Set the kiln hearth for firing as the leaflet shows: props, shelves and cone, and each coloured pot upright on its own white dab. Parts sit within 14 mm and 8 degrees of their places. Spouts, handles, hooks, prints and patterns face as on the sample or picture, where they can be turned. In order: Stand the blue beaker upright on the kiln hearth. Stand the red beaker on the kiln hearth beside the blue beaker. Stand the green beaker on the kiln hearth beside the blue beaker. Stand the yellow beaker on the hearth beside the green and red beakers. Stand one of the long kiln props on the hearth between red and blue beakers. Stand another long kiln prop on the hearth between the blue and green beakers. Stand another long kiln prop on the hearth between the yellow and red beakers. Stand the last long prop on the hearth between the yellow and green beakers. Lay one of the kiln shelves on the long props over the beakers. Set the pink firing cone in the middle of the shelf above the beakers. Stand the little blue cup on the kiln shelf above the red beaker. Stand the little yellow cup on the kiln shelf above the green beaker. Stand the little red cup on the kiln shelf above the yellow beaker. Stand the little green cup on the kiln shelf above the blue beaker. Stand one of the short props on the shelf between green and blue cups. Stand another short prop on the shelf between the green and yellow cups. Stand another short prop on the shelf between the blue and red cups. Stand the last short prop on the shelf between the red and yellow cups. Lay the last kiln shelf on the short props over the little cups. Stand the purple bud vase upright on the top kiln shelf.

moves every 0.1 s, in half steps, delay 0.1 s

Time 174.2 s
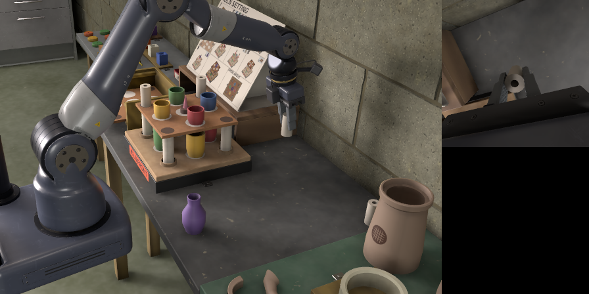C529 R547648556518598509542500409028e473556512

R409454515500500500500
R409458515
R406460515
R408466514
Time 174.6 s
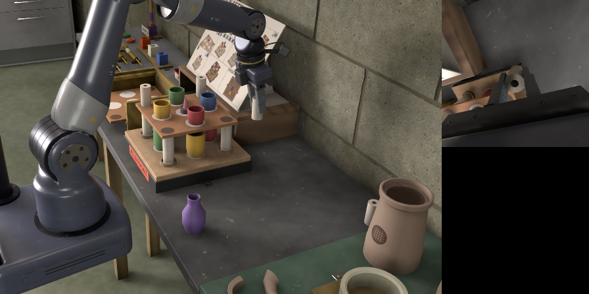C529 R526638560518598509542500409028e457547508

R418478513
R432490512
R459506507
R483516501
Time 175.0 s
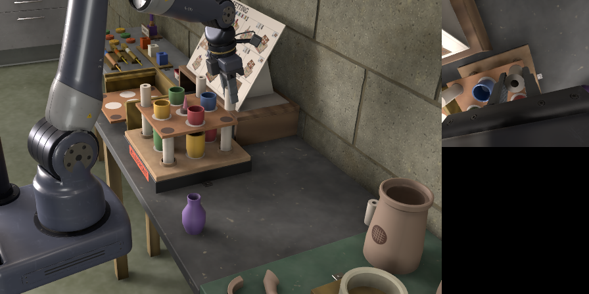C529 R510635563518598509542500409028e446542504

R496512498
hold
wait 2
R500500497
R500502497
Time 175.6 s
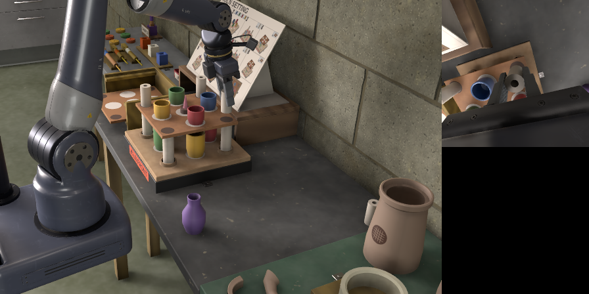C529 R509637563518598509542500409028e445542504

R503510497
R503518497
R503522497
R500522497
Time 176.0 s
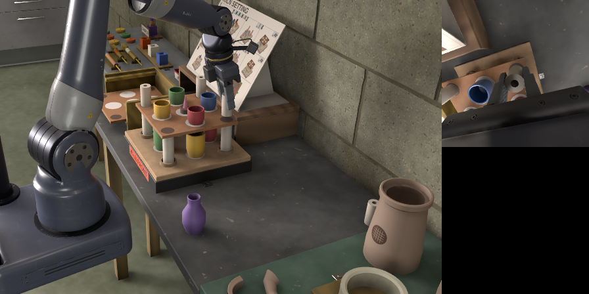C529 R509641563518598509542500409028e447543505

R499518498
R500510500500500500518
R502504499
hold
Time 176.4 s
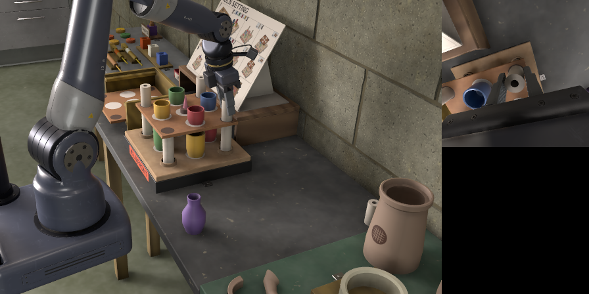C529 R509643563518598509542500409037e448543506

hold
R499498498
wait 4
R500500497
hold
hold
hold
R499478498
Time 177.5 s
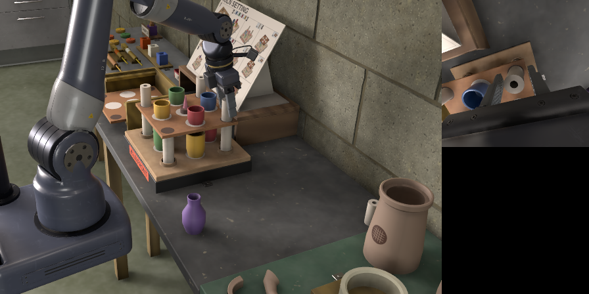C529 R510644562518598509542500409046e448543506

R499456498
R502434499
R506424495
R526438481
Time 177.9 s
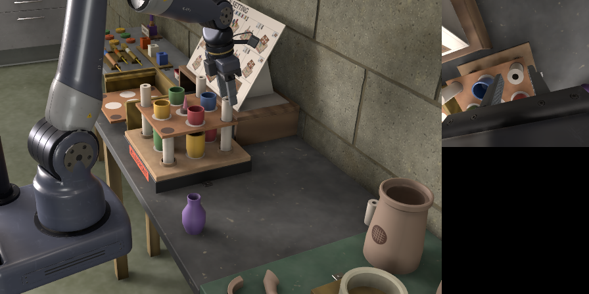C529 R510633562518598509542500409046e445542504

R549468465500500500509
R570496450
R582512443
R589522438
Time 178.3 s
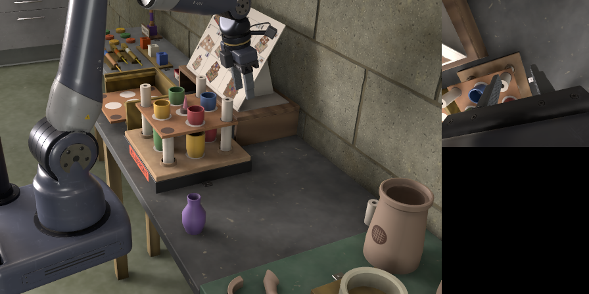C529 R522628554518598509542500409055e447542501

R589526438
R587530439
R585530440
R585532440
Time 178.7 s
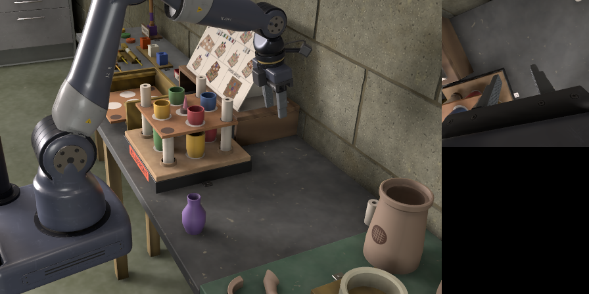C529 R543635540517598509542501409055e462547501

R585534440
R584536442
R582538443
R582538443
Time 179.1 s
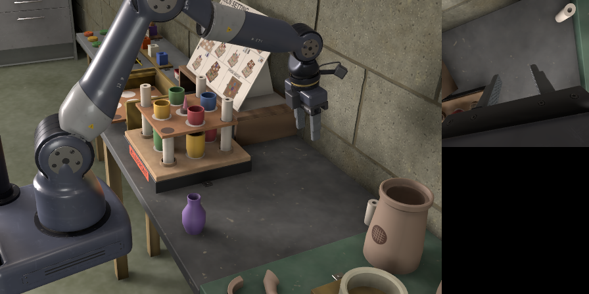C529 R560642528517598509543500409055e473552499

R584538442
R582540443
R580542443
R578544444
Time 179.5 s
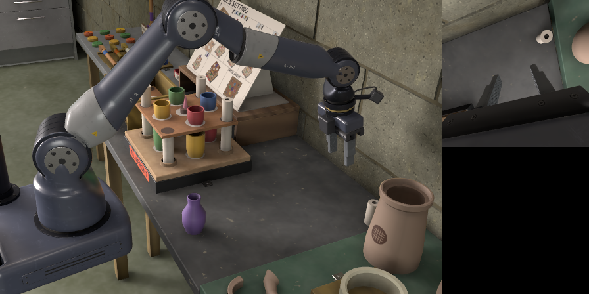C529 R578651516517598509542500409055e488564496

R576546445
R567548453
R555548463
R533538478
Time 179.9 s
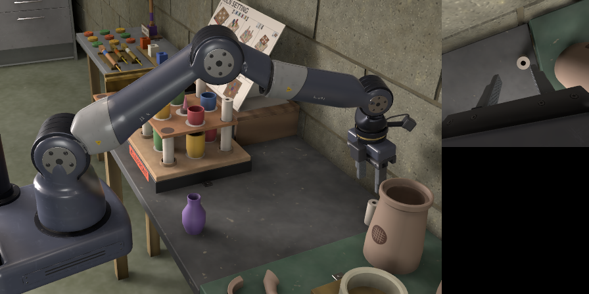C529 R594661505517598509542501409055e502579492

R512528490
R502512496
hold
hold
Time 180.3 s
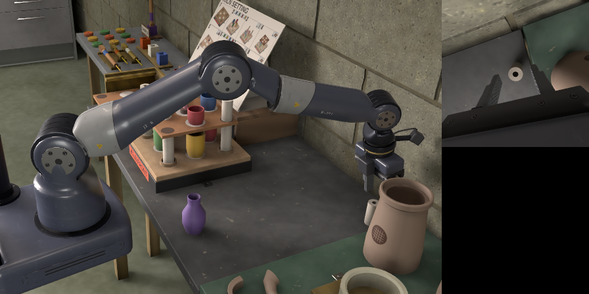C529 R597666503518598509542500409055e506587490

hold
hold
R497498503
hold
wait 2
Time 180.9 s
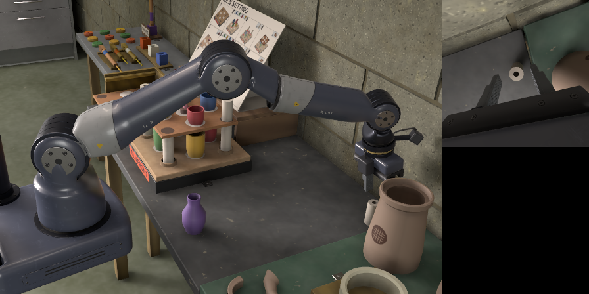C529 R597666503518598509542500409055e506586490

R497512500
R496530501
R497546500
R497548500500500500469
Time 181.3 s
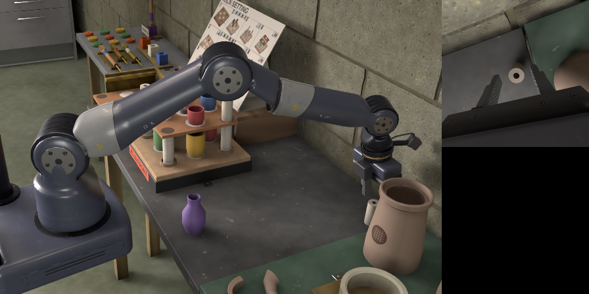C529 R597671503518598509542500409055e506587491

R497540500
R499524498
R499510498
hold
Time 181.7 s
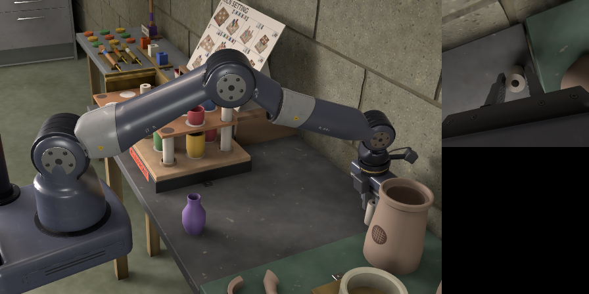C529 R597679503518598509542500409030e508591491

hold
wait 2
R496480501
R488460502
R462444510502496499500
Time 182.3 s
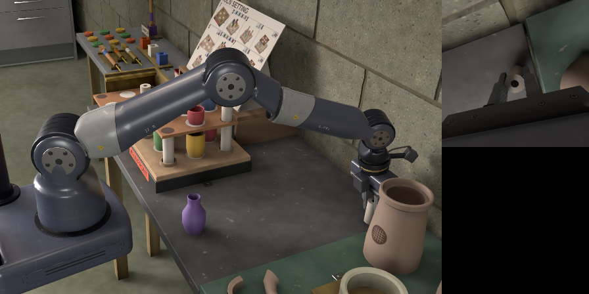C529 R596675504518598509542500409028e507588491

R434442520500492500500
R416442527500484500500
R409450531500478500500
R406456530500474500500
